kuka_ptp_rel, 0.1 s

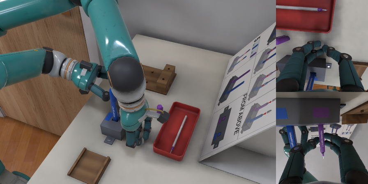R joints 143 -18 -107 63 46 -83 31, 496 313 81, 96 12 -25, -12 99 0, 8, tips 0 -13 145, 12 12 146, -12 11 146. L joints 121 65 -93 91 -82 80 -39, 576 221 22, 6 8 -99, 0 -100 -8, 0, tips 0 9 144, 12 -10 147, -12 -1 143. Torso joints 380. Camera 756 -166 638, -29 63 -72, 92 39 -3

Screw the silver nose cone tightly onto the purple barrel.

R: GRIP(0.0)
L: PTP_REL {A1 0.30, A2 0.14, A3 0.16, A4 -0.03, A5 0.22, A6 0.40, A7 -0.13}
